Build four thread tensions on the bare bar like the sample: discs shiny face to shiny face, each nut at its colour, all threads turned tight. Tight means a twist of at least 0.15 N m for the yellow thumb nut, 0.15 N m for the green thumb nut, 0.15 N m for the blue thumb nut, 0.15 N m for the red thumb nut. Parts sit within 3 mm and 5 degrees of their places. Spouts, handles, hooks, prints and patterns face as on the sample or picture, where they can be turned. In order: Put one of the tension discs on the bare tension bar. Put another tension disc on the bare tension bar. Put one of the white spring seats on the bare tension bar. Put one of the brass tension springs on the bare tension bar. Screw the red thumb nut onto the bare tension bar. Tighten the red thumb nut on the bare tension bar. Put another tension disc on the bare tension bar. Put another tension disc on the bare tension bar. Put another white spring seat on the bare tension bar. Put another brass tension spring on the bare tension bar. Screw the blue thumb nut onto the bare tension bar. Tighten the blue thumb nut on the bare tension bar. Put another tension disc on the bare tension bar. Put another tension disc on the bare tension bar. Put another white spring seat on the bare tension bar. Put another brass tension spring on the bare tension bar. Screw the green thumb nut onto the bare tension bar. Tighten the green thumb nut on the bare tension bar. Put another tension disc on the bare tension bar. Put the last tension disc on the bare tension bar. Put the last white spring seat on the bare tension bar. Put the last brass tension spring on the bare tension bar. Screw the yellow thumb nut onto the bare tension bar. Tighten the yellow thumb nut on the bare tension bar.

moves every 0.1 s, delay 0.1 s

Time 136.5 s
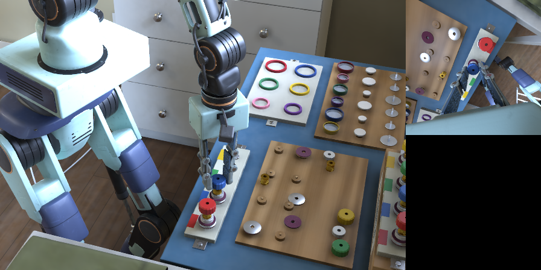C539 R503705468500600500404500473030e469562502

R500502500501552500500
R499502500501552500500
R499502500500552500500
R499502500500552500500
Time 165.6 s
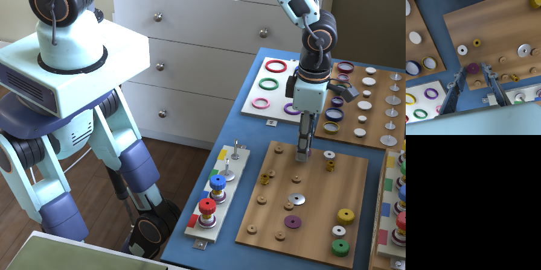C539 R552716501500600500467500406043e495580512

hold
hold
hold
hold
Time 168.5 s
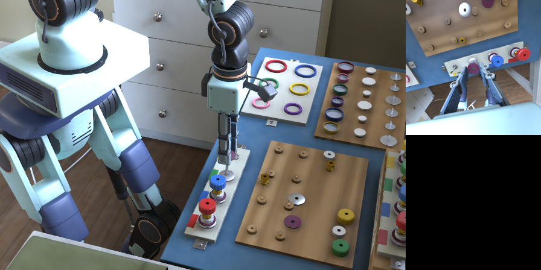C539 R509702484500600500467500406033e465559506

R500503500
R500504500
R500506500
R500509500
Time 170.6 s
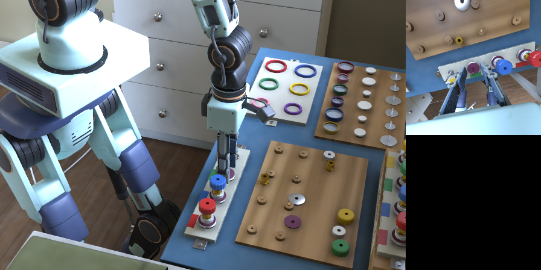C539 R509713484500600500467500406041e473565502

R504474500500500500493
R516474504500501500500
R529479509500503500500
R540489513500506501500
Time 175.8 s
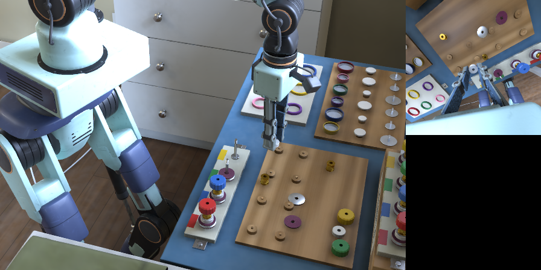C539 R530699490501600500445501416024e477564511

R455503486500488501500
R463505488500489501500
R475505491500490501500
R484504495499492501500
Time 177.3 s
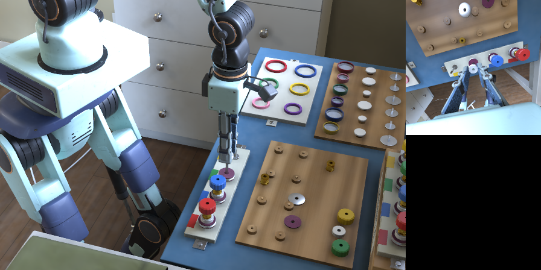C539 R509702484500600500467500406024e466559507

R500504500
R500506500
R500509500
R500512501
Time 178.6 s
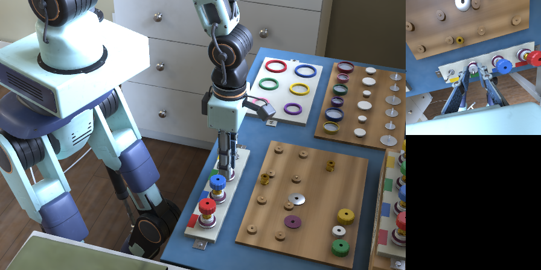C539 R509713484500600500467500406024e473565502

hold
hold
R500500500500500500510
R500500500500500500508
hold
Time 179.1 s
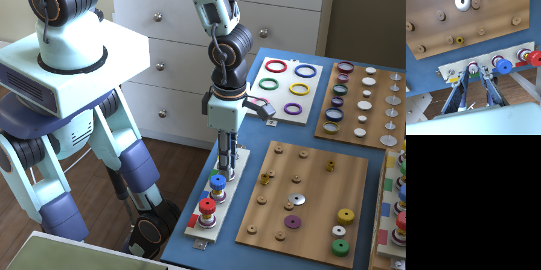C539 R509713484500600500467500406031e473565503

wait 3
R500497500
R501494500
R501489499
R502484499500500500495
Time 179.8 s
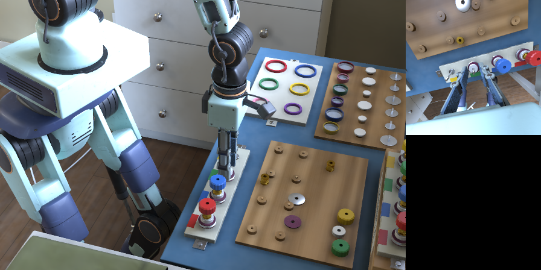C539 R509711484500600500467500406032e472564503

R505478499
R511477498500498500500
R523484497500489500500
R532495496500478500500
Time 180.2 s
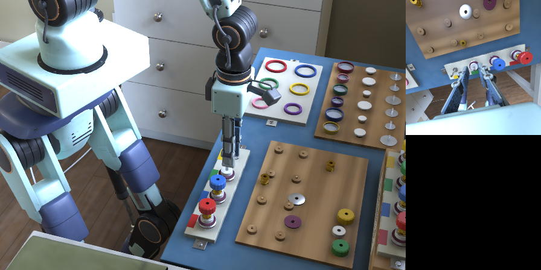C539 R512703483500600499468500405027e467560506

R532507495500467500500
R527515495500459500500
R519518497500457500500
R513516498500458499500
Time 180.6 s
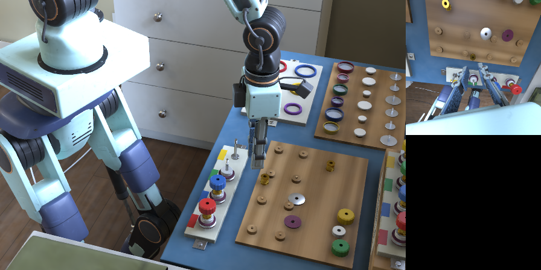C539 R524705481500600500515500401027e473566500

R507512499500461499500
R504508500500469499500
R502504500500483499500
R500501500500494500500
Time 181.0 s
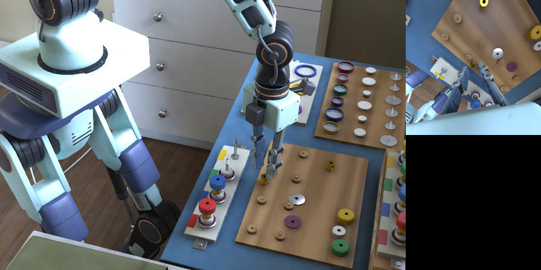C539 R528710481500600500566500425027e476571492

R500500500
hold
hold
hold
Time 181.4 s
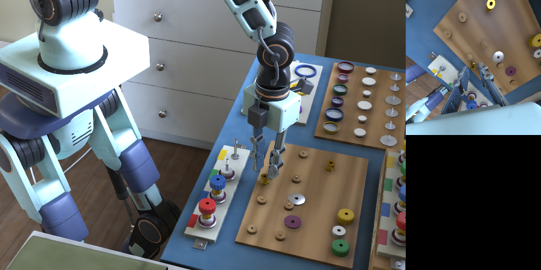C539 R529711480500600500570500429027e476571492

hold
R500504500
R500508501
R500511501
R500512500
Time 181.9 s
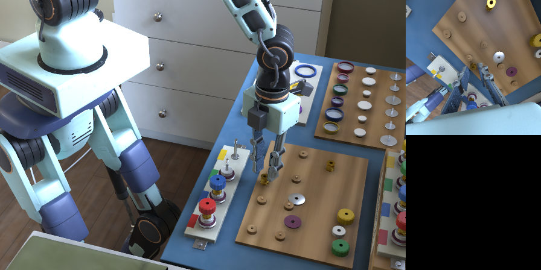C539 R529712481500600500570500429027e477572491

R500511500
R500507500
R499504500
hold
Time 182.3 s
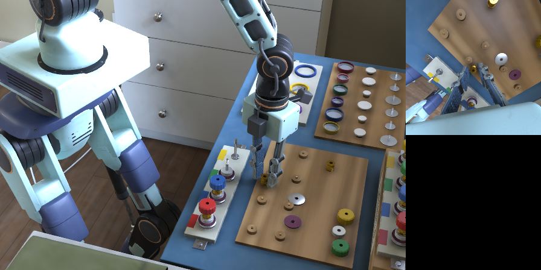C539 R529717481500600501570500429027e479575490

R500500500
R500500500499500500480
hold
hold
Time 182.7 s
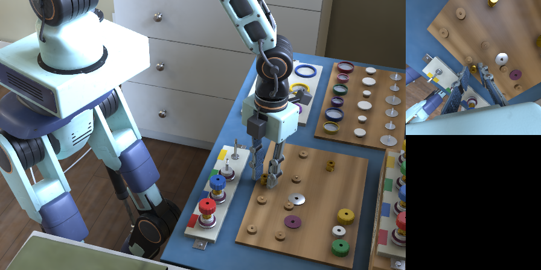C539 R528717481500600500570500429025e479575491

hold
hold
hold
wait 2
R500496500
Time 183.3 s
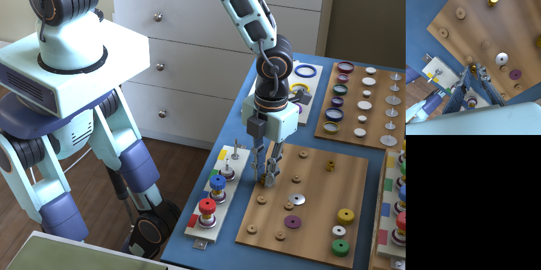C539 R528717481500600500570500429017e480575491

R500491500
R500484500500502500500
R498477500501505500500
R493470501501515500500
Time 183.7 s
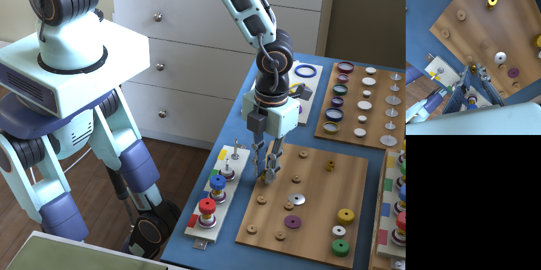C539 R528713481500600500569500428017e477572492

R486468501500527500500
R475476503500535500500
R465487505501539501500
R466498505501541501500
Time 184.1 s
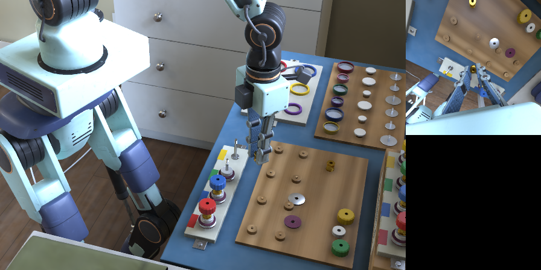C539 R522701482501600500539499408017e468563499

R473503504500540501500
R481504503500536501500
R489503502501528500500
R495502501500516500500
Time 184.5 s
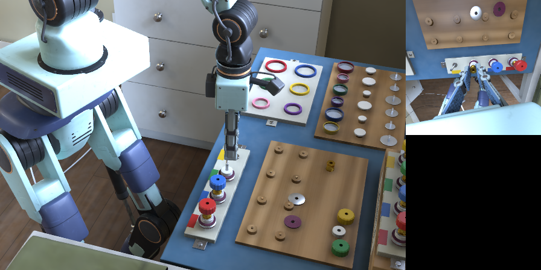C539 R510701484500600500480500402017e464559506

hold
R499500500
hold
hold
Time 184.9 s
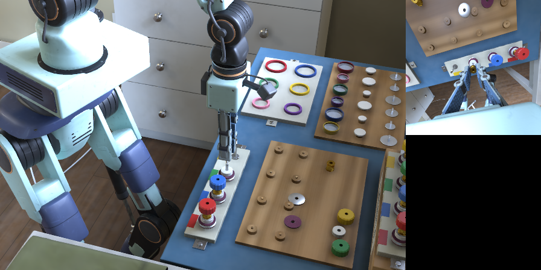C539 R508701484500600500466500406017e465558507

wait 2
R501502500
R501503500
R501504500
R500504500
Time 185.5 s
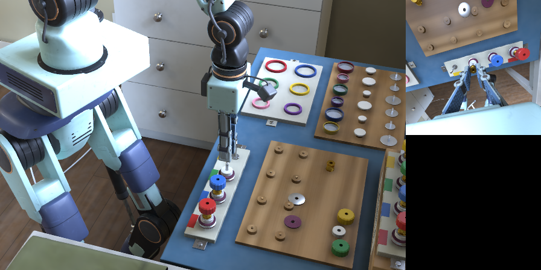C539 R509702484500600500467500406017e465559506

R500504500
R500506500
R500511500
R500515500
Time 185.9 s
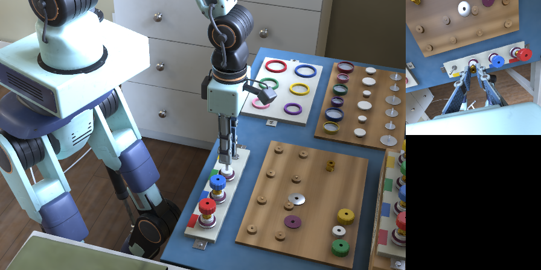C539 R509704484500600500467500406017e467560505

R500515500
R500512500
R500507500
hold
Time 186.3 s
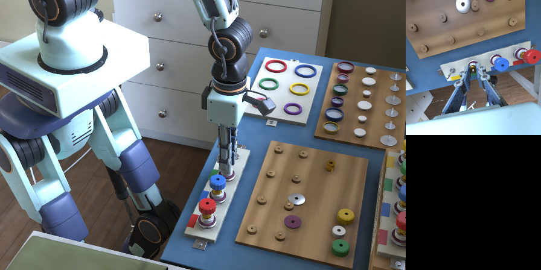C539 R509710484500600500466500406017e471563503

hold
R500501500501500500510
R500501500501500500508
R500500500500500500500
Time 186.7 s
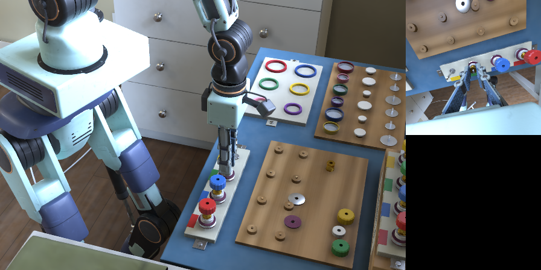C539 R509711484500600500467500406019e471563502

hold
R499500500
hold
hold
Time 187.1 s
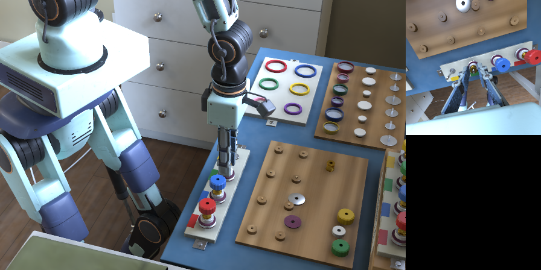C539 R509711484500600500467500406025e471563502

hold
R501494500
R502488499500500500516
R505479496
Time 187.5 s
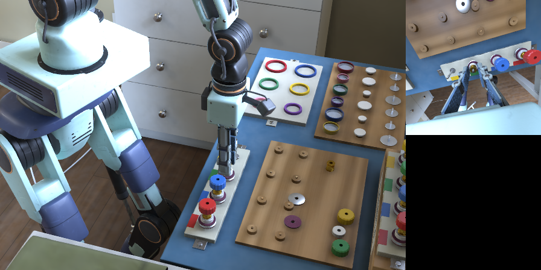C539 R509709484500600500467500406025e471563503

R510475491
R522481480500503500500
R531492470500506500500
R536499463500509500500
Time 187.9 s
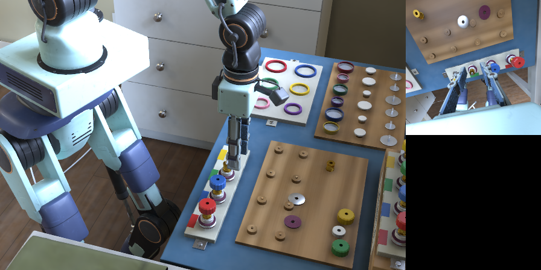C539 R516700477500600500464500407041e467561504

R537502462500510500500
R537504463500511500500
R537506463500512500500
R537508463499513499500
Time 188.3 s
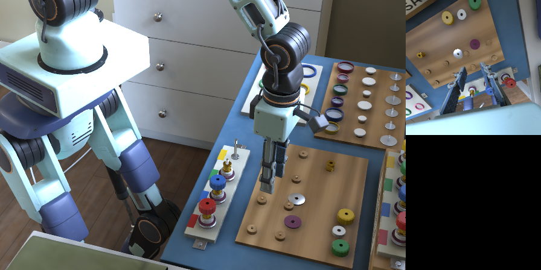C539 R531701460499600501449500414041e477570496

R536510464499513499500
R536512465499512499500
R535513464499512499500
R532512468499512499500
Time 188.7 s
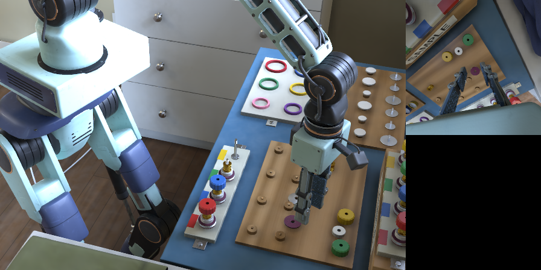C539 R547706444499600501434500425041e488585488

R526510474499511499500
R519507481499509499500
R512504488500507499500
R506502494500504499500
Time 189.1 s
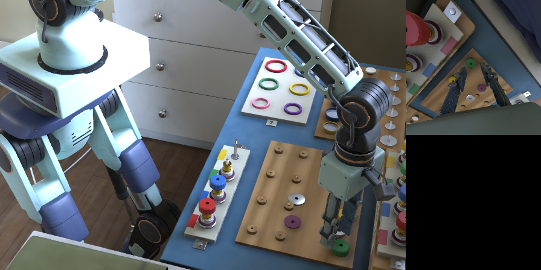C539 R557710434499600501423500436041e495600482

R502501498
R501500499499500499500
hold
hold
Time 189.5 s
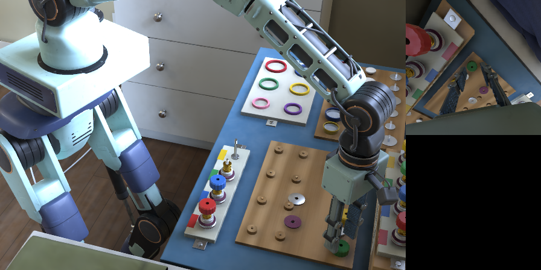C539 R558711432500600500422500438041e496603481

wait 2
R501500501
R502502501
R502504501
R502507501
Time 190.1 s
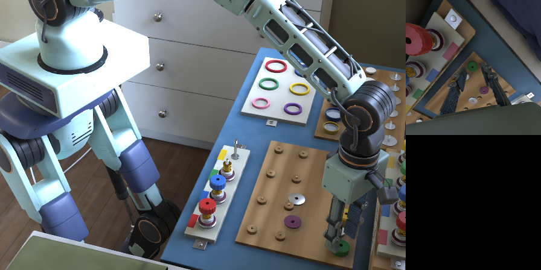C539 R558711433500600500422500438041e496603482

R501510501
R500512501
R500510500
R500507500
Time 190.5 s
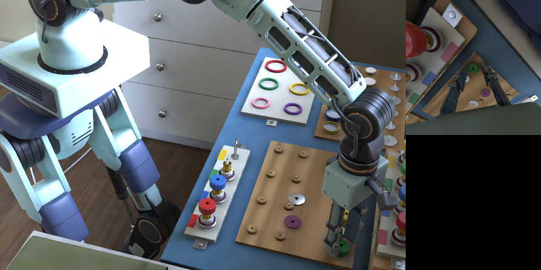C539 R559715433500600500422500438041e497605481

hold
R500501500
R500500500500500500478
hold
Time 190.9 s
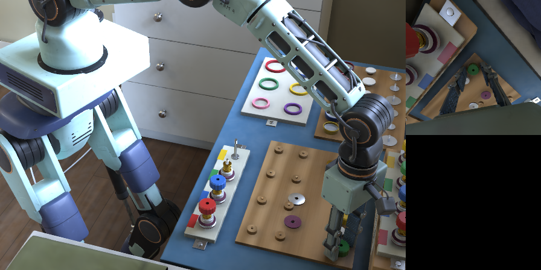C539 R559717433500600500422500438041e497606481

hold
hold
hold
hold
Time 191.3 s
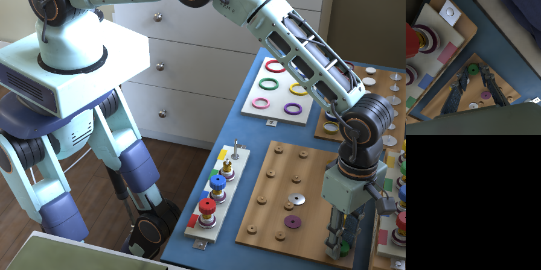C539 R559717433500600500422500438031e497606481

hold
hold
R500494500
R500487500
R497478503500499500500
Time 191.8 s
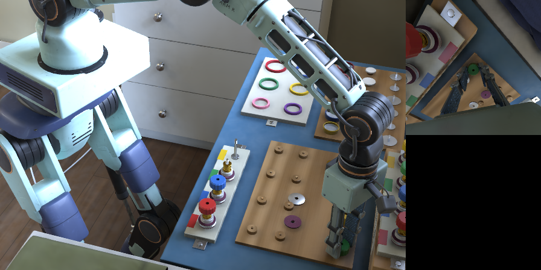C539 R559715433500600500422500438031e497606481

R492473508500497500500
R480476519500495500500
R469482530500492501500
R464488535500491501500
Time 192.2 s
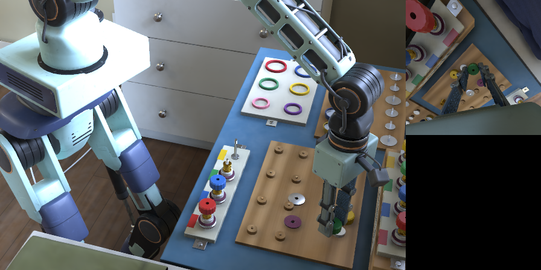C539 R553705439501600500425500434031e493594485

R463491536501490501500
R462493537501489501500
R462493536501488501500
R462492537501488501500
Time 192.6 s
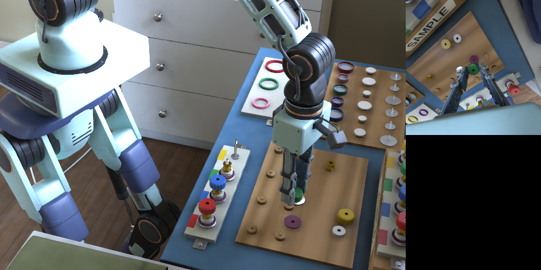C539 R536701456501600499437500422031e482576493

R462493537500488501500
R462496537500488501500
R463500537501489501500
R467503532501490501500
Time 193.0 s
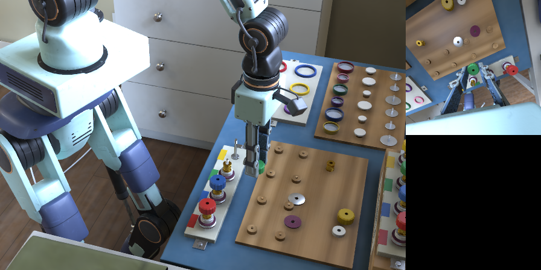C539 R520699472501600499452500412031e471564502

R472506527501490501500
R481505519501491501500
R488504511500494501500
R494502505500497501500
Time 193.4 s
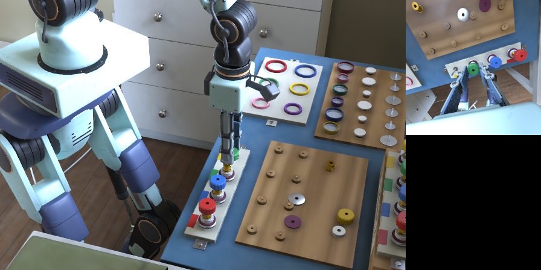C539 R510700483500600500465500406031e465559506

hold
hold
R500500500
hold
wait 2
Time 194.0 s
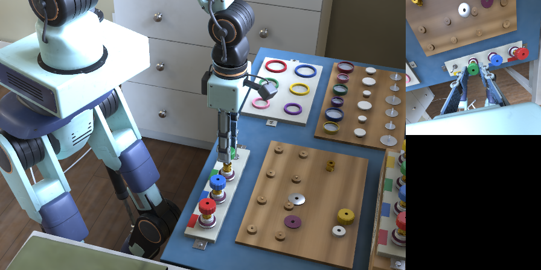C539 R509701484500600500466500406031e465558507

R500501500
R500504501
R500506501
R500506500
R500505500
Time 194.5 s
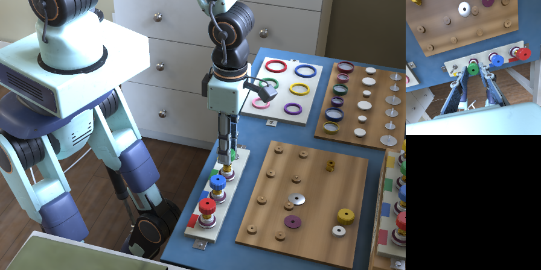C539 R509703484500600500466500406031e466559506

R500505500
R500506500
R500504500
hold
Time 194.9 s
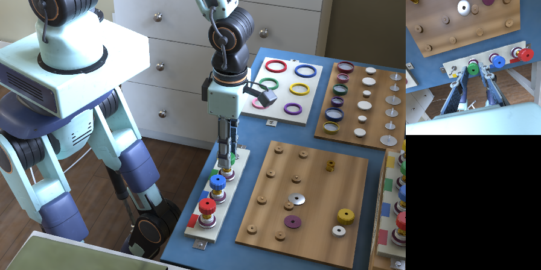C539 R509705484500600500466500406031e467560505

hold
R500501501500513500500
R500500501500528499500
R500501501500541500500
R500501501501550500500
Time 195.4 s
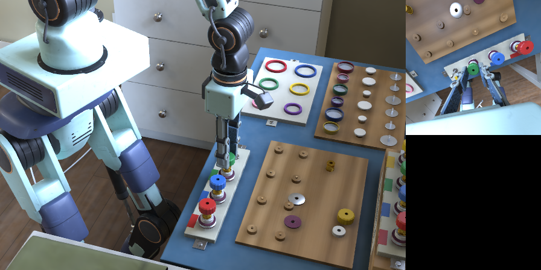C539 R509705484500600500448500415031e468560507

R500501501501553500500
R500501501501554500500
R500501501501554500500
R500501501500551500500
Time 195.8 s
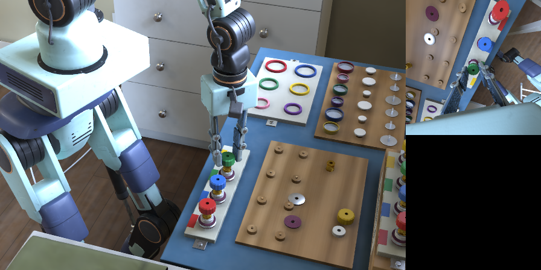C539 R509705484500600500403500477031e471560512

R500501501500539500500
R500501501500525500500
R500501501500519500500
R500501501500518500500
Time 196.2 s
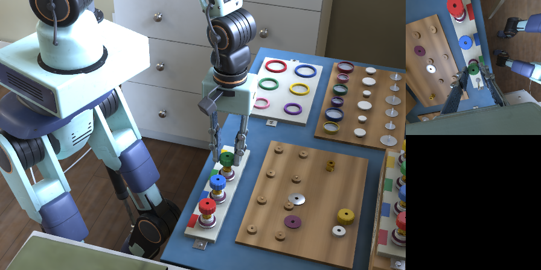C539 R509705484500600500407500536031e474561517

R500501501500517500500
R500501501500520499500
R499501501500533499500
R499501501500546500500
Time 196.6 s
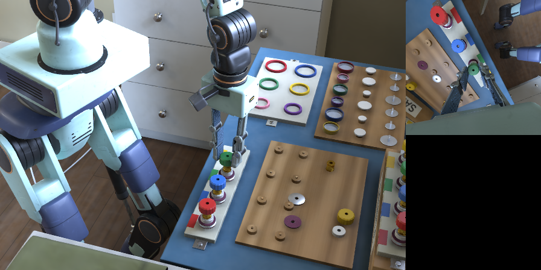C539 R509705484500600500421500561031e475561519

R499501501500552500500
R499501501500554500500
R499501501501555500500
R499501501501550500500
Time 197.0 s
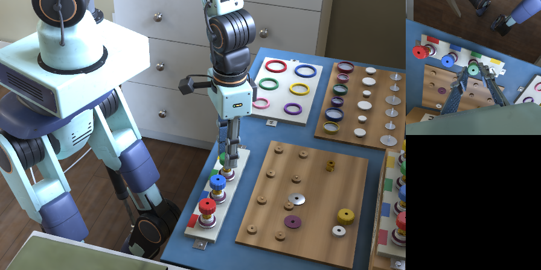C539 R509705484500600500485500599031e479563525

R499501501500531500500
hold
hold
hold
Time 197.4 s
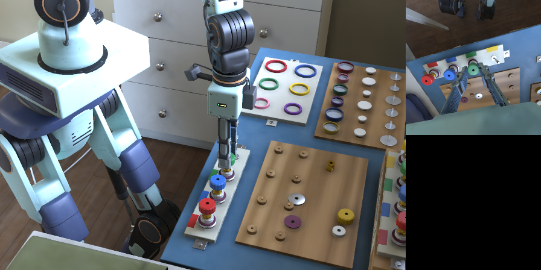C539 R509705484501600500533500594031e481564529

R499501501500497501510
R499501501500492501509
R500501501500480500500
R500500500500468500500
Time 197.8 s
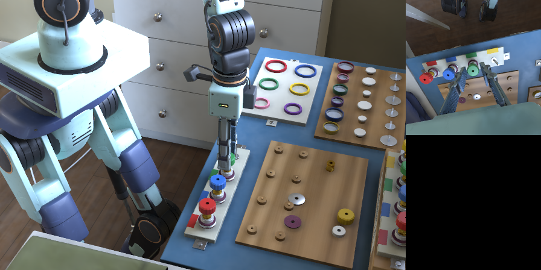C539 R509705484500600500524500597040e481564529

R500500499500457500500
R501500499500450500500
R500500500500447500500
R500499500500447500500
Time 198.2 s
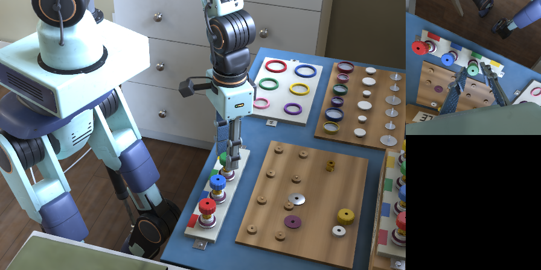C539 R509705484500600500457500590040e478563523

R500499500500447500500
R500500500500447500500
R500500500500447500500
R501500500500447500500
